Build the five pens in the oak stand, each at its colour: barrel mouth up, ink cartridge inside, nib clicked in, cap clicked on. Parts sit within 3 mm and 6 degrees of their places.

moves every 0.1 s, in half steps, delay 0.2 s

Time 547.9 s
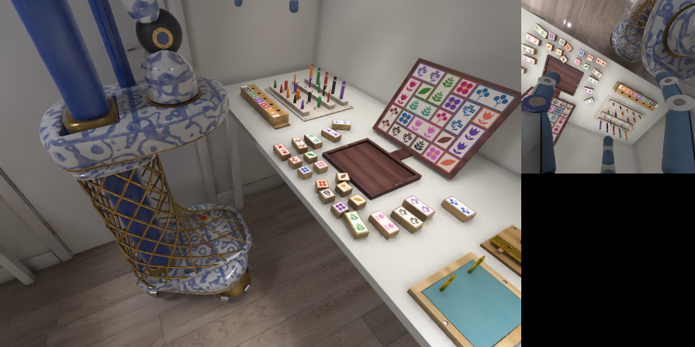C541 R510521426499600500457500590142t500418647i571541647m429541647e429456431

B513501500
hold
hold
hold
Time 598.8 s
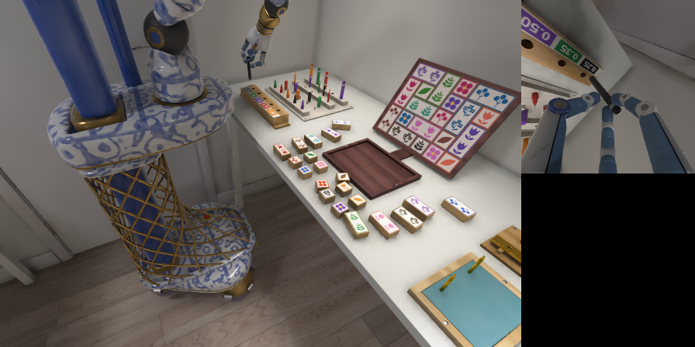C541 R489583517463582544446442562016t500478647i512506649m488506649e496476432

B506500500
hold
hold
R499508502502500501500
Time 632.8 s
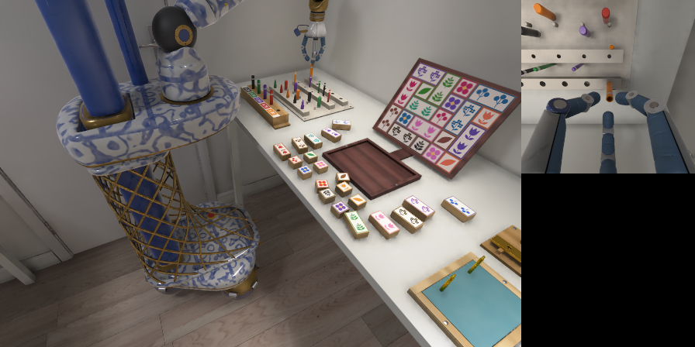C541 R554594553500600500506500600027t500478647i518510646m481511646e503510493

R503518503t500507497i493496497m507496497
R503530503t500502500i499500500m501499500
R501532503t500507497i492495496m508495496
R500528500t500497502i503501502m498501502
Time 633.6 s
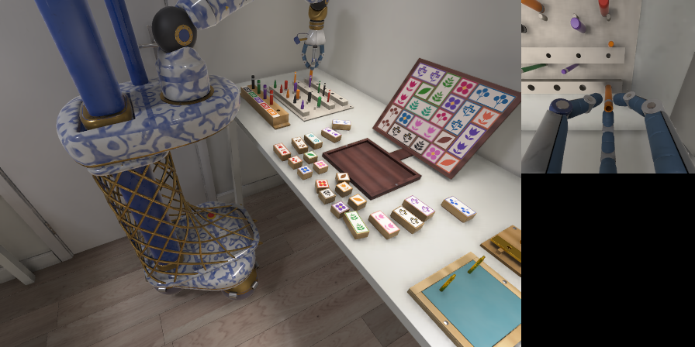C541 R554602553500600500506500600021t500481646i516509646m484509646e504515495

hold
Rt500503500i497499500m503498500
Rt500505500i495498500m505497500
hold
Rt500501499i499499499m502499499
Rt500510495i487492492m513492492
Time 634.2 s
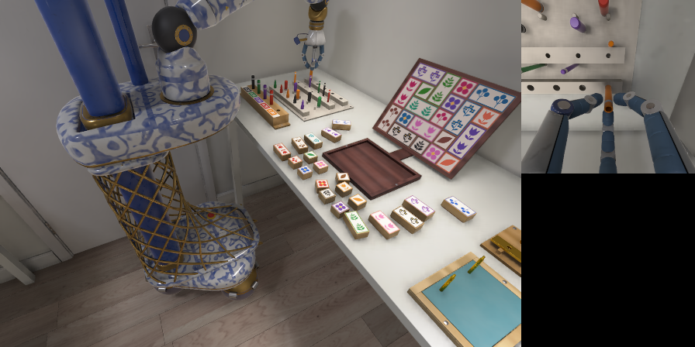C541 R554602553500600500506500600015t500484647i514508647m487508647e504515495

Rt500502500i498499500m501499500
Rt500508497i489494495m511494495
Rt500522487i473485480m527485480
R500498500t500533474i462477459m539478458
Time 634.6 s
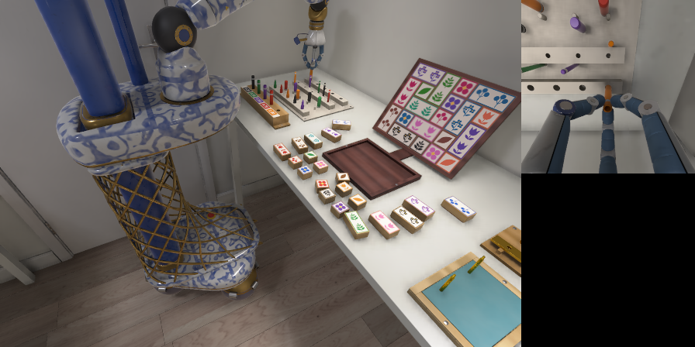C541 R554602553500600500506500600010t500486646i511507646m490506646e504515495

R500484500t500528479i467480468m532481468
R499466497t500523484i474482476m526484477
R494456487t500521487i476482479m523485481
R486456474t500516491i482484485m517488487
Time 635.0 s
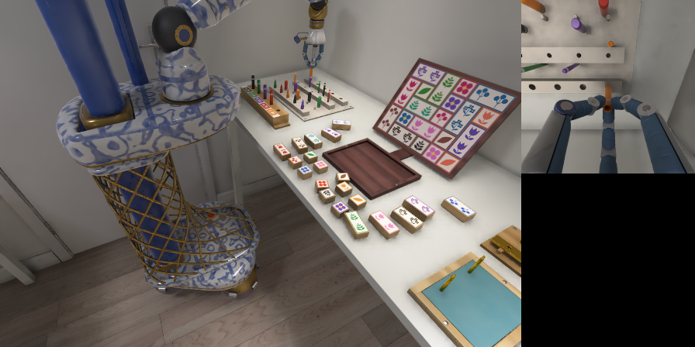C541 R554599553500600500506500600005t500488645i508507644m493505644e503513494

R474458448t500517490
R462462422t500518490
R454468404t500520489i480484484m519489486
R450474399t500522486i478483480m522487482
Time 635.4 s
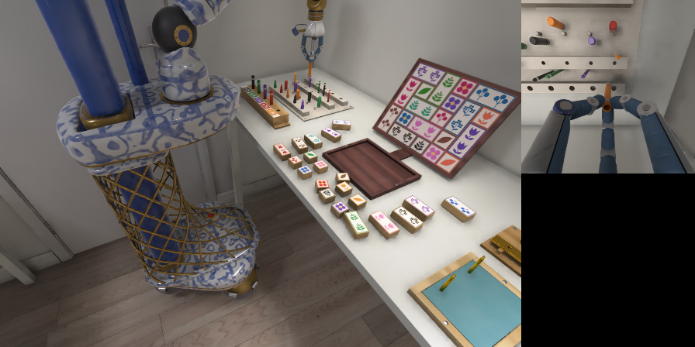C541 R549590543501600500506500600006t500486645i509506645m493504644e500496486

R448478396t500525484i475481477m525486479
R447480395t500526483m525485478
R447482395i475480477
R448484396
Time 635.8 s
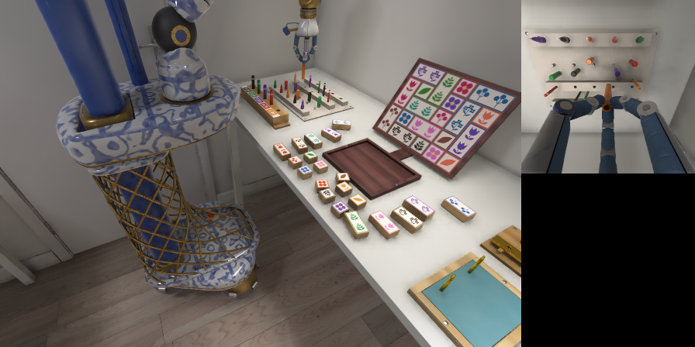C541 R540586524501600501506499600005t500486645i508506644m493504644e495482475

R449486394
R449488394i474479476
R447490394
R448492396
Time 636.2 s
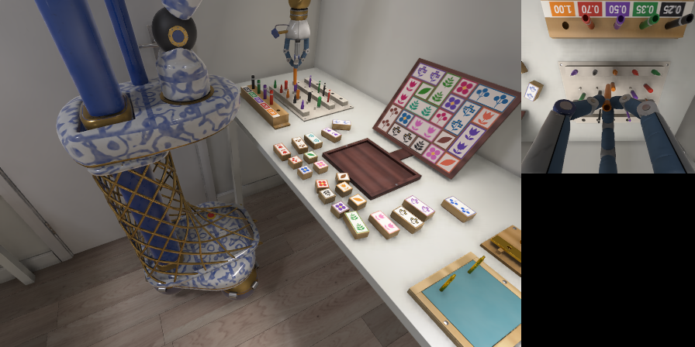C541 R527583500501600501507499600005t500486645i509506644m493504644e481466459

R452496399
R455502407
R465506428
R475510451t500527482i475478475m524484479
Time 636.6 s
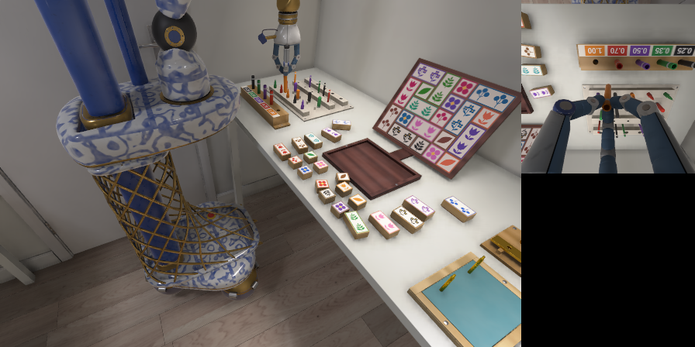C541 R517582479500600501507499600005t500486645i509506644m493504644e470460449

R488508474
hold
hold
hold
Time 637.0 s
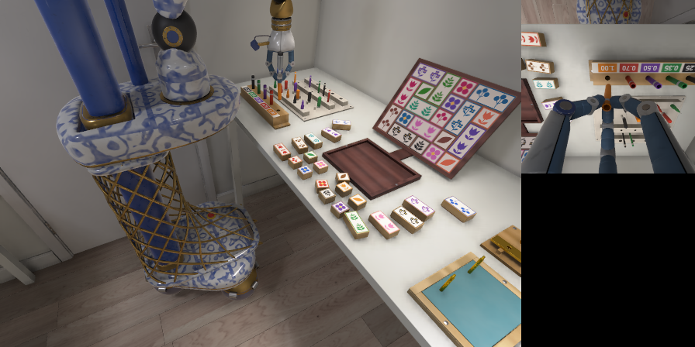C541 R513583472500600501507499600005t500486645i509505644m493504644e467459448

R495510496
R491524495
R493534495
R498538499i475478475m524485480
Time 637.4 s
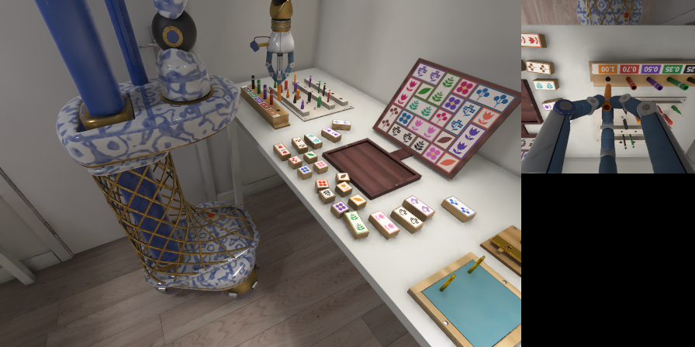C541 R512586472500600500507500600005t500486645i509505644m493503644e468459448

R500530500
R500520500
R500516500
R500516500m523485481
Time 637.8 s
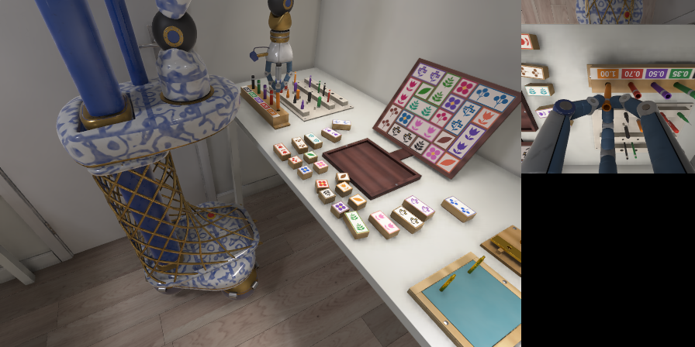C541 R512592472500600500507500600005t500486645i509505644m493504644e473461449

R502526501
R506534502
R506534502
R502526501
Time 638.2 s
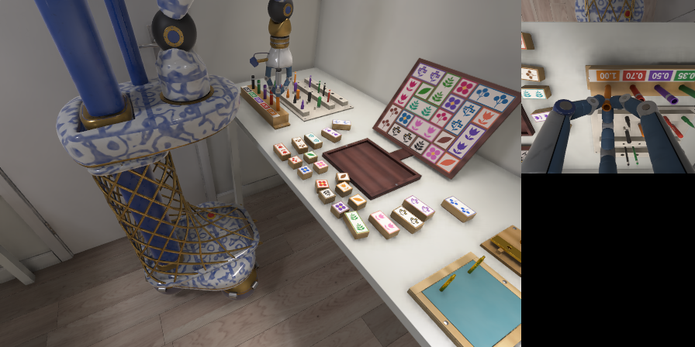C541 R512597472500600500507500600005t500486645i509505644m493504644e479464451

R500514500
Ri476477475m522485482
hold
hold
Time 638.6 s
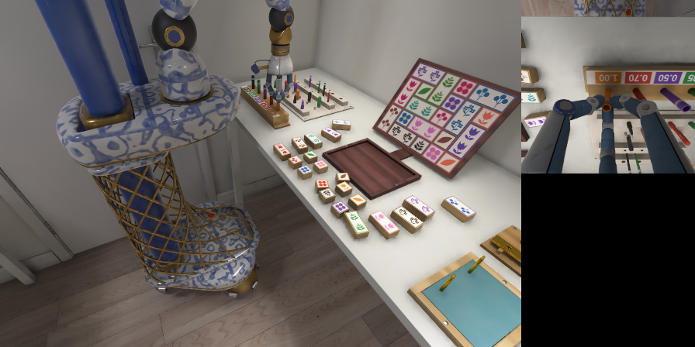C541 R513601472500600500507500600005t500486645i509505644m493503644e483466452

Rt500515492i486489490m512492492
R500502500t500501500i499500500m501500500
Rt500499500i501500500m499500500
Rt500498500i501500500m499501500
R500498500t500498499i501500499m499500499
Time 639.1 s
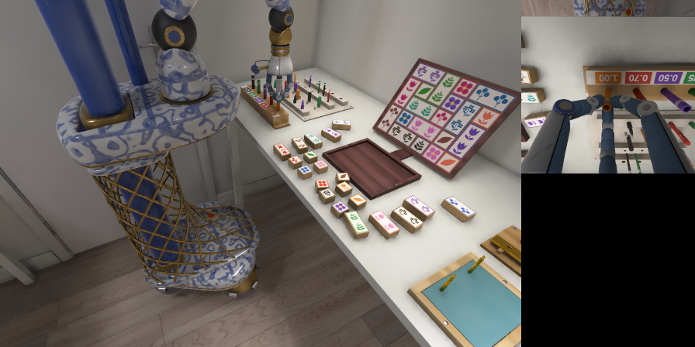C541 R513601472500600500507500600009t500485646i510507645m491505645e483466453

R498494499t500498499i502501499m498501499
R498482499t500494500i507503500m492505500
R501470503i507504502m492505502
R513466511500496500500t500497501m493505502
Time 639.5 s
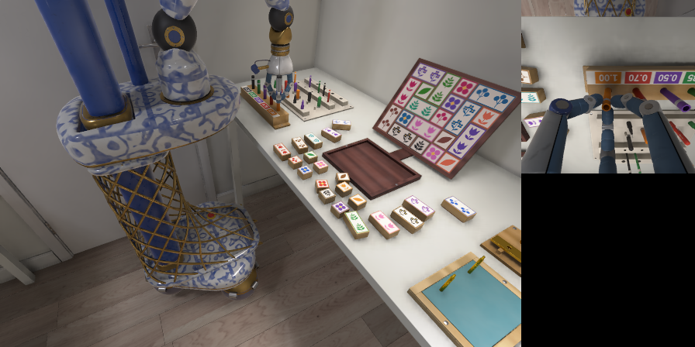C541 R513600472500600500507500600013t500482645i512507644m490505644e482465452

R528470523500492500500
R551480542500484500500i502501501
R568490559500478500500
R579498569500476500500
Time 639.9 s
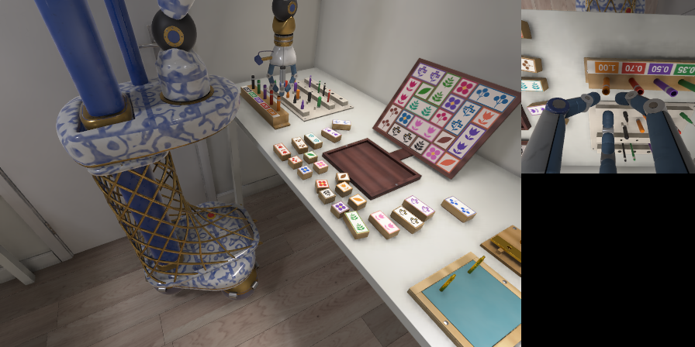C541 R516594475500600500503500600026t500478646i518510646m482510646e479463451

R583502571500476500500m499500501
R585504571501474498500
R585506571501474498500
R585510571501474498500
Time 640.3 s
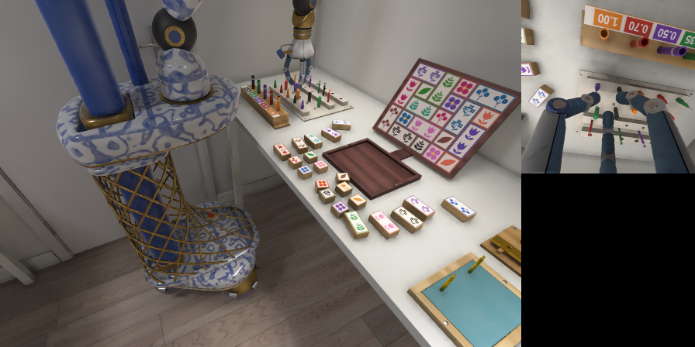C541 R535594491499600500483500598027t500478646i519511647m481511647e492472457

R583512571503474499500
R578514567503476499500
R572516560501478498500
R556516546501482496500
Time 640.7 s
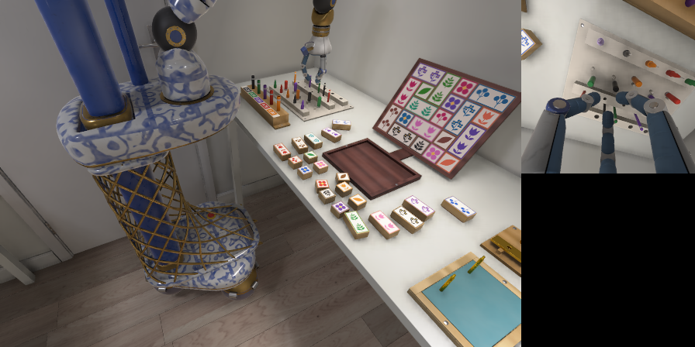C541 R553596506499600500465500594027t500478646i519511647m481511647e504485463

R537514533501488496500
R520508516
hold
hold
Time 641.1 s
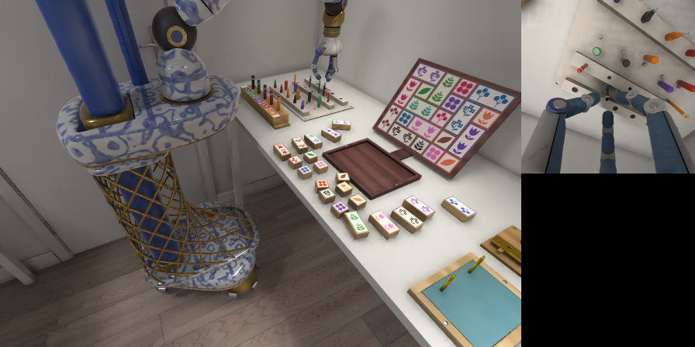C541 R561599513500600500456500590027t500478646i519511647m481511647e509494468

hold
R500508500t500504501i496498500m504498500
R502520501
R502530501t500501500i498499499m502499499
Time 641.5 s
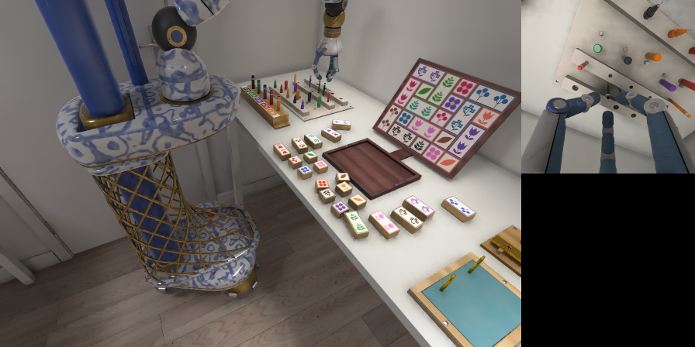C541 R562600513500600500456500590027t500479646i519511647m481510647e509494468

R502534501t500510495i487492493m514492493
R500530500t500501500i499499500m501499500
R500520500
Rm495503503
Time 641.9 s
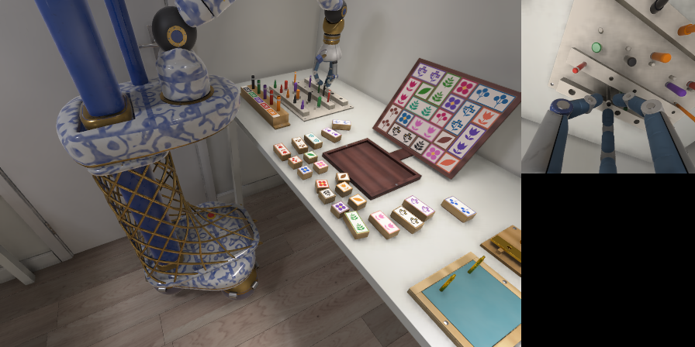C541 R562606514500600500456500590008t500487644i510506644m490505644e511498469

hold
hold
Rt500502500i499500500m501500500
Rt500506500i496498500m504498500
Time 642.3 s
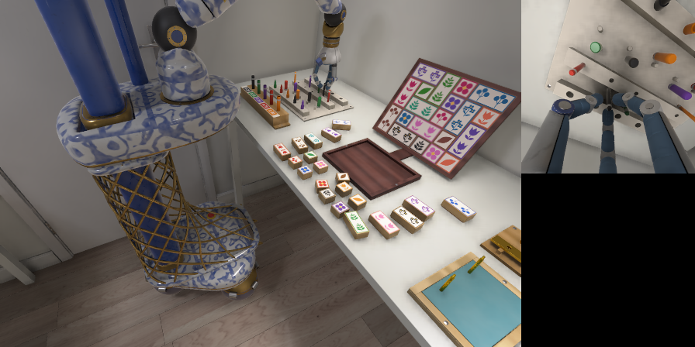C541 R562607514500600500456500590017t500483647i514508647m486508647e511499469

hold
Rt500505500i496497500m504498500
Rt500507496i491495495m509495495
Rt500501500i498499500m501499500
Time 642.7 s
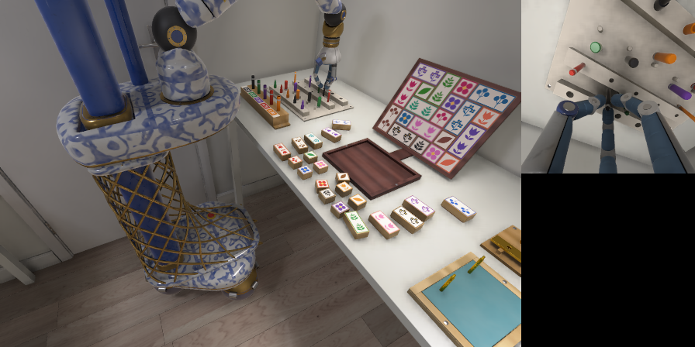C541 R562607514500600500456500590009t500489647i511506647m489506647e511499469

Rm501500500
R500488500t500501500i497499499m502499499
R500472500t500508495i489494493m511494493
R491460501t500512493i485492490m515492490
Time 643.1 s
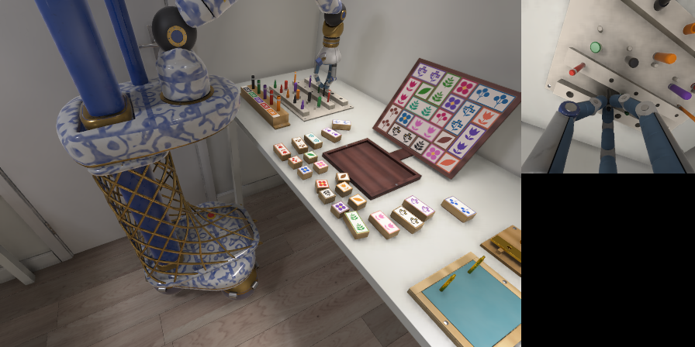C541 R562606514500600500456500590006t500490647i510505647m490505646e511498469

R478456503t500508496i489494494m511494494
R456456505499504502500t500509495i487493492m513493492
R429458508499508502500t500512493i483491488m518490488
R407460511500510500500i483491489m517491489
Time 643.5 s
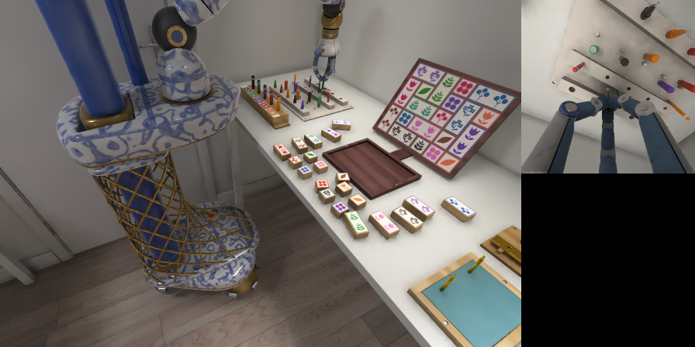C541 R557598514500600500457500590002t500492645i508504645m491505645e507491468

R396460511500510500500t500511494i484492490
R391464512499510502500
R391466512499512502500
R391468513499512502500
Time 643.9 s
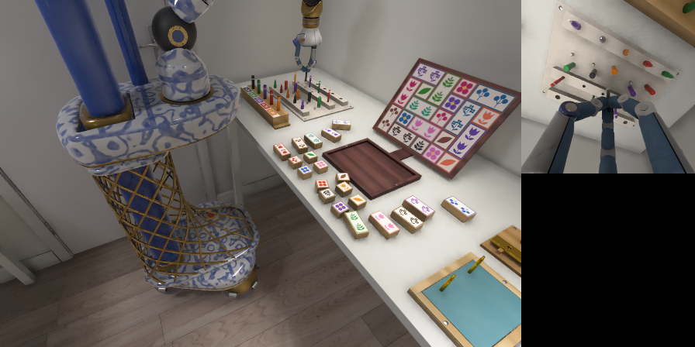C541 R537590516501600500464500593002t500492645i508504645m492504645e494477468

R389470513499512502500
R389470513499510502500
R389472513499510502500
R391474512499510502500
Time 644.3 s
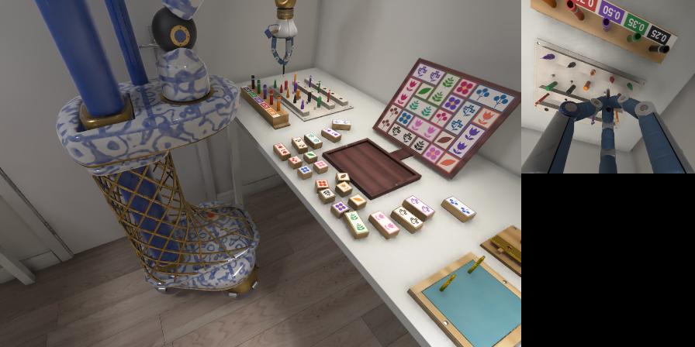C541 R514583519501600500472500596002t500492645i508504645m492504645e480468467

R398476512499510502500
R416482510501510504500
R440488508
R466494505499504502500
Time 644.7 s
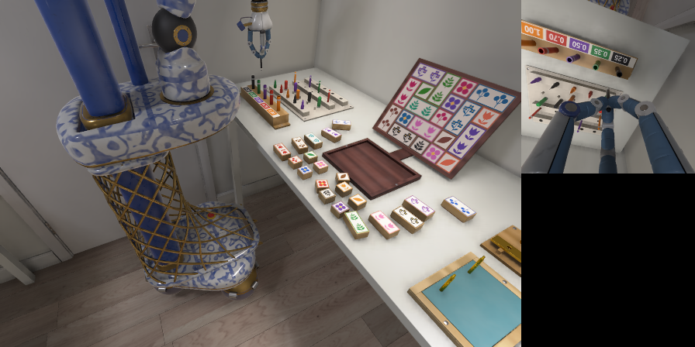C541 R493579521501600500479500598002t500492645i508504645m492504645e468462465

hold
hold
hold
R500500500
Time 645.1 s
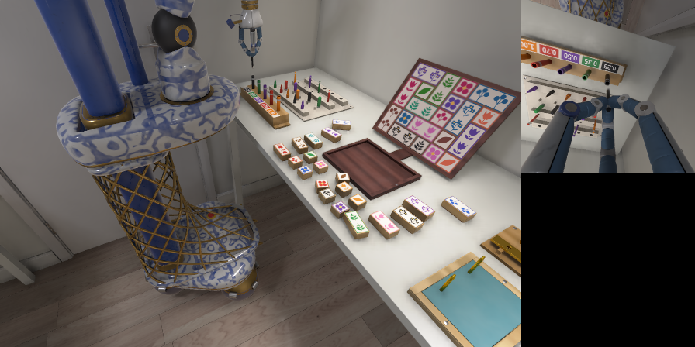C541 R489578521500600500481500598002t500492645i508504645m492504645e466461465

hold
R499510497
R499524496
R499530496
R499528497
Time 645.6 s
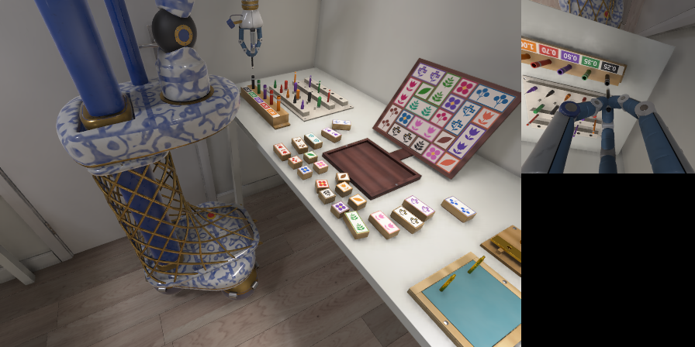C541 R489579521500600500481500598002t500492645i508504645m492504645e467462466

R500524500
R502520501
R503526499
R501536498
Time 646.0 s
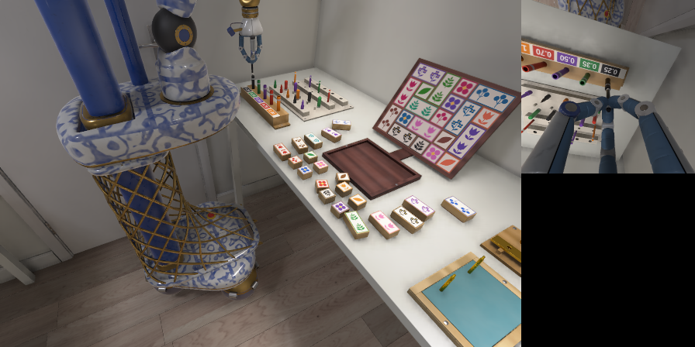C541 R489585521500600500481500598002t500492645i508504645m492504645e469464469

R502540501
R500536500
R500528500
R500522500
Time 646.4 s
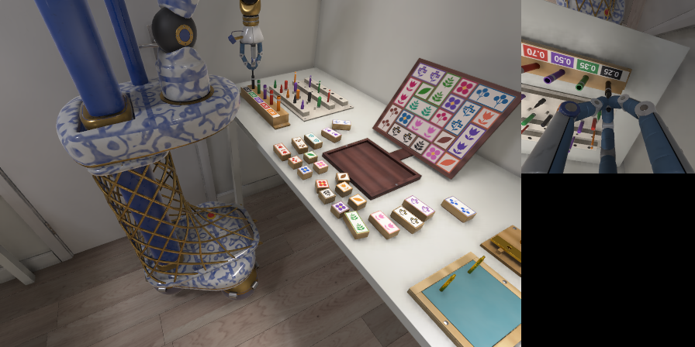C541 R489592521500600500481500598002t500492645i508504645m492504645e473467473

R500514500
hold
hold
hold
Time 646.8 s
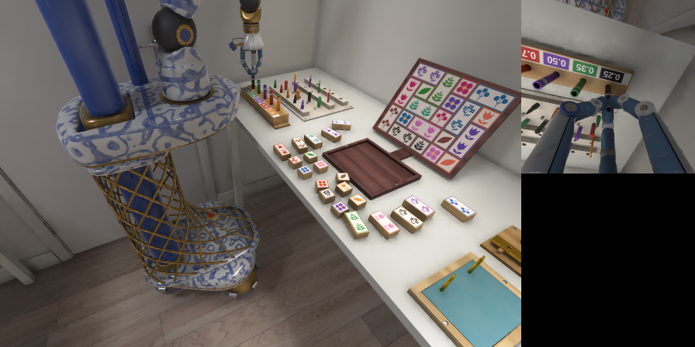C541 R489596521500600500481500598002t500492645i508504645m492504645e474468475

hold
Rt500507497i489496494m511494494
R500502500t500502499i497499499m503499499
Rt500499500i501500500m499500500
R500500500t500499500i501500500m499501500
Rt500498499i502501499m499501499
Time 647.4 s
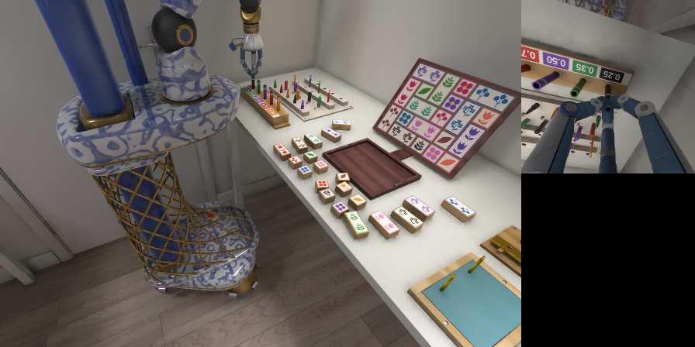C541 R489597521500600500481500598003t500491646i509505646m491505646e474469475

R501494498t500498499m498501499
R504486499t500493500i506504500m494503500
R513478498500502500500t500493501m494504501
R539480497500504500500t500494501i505503501
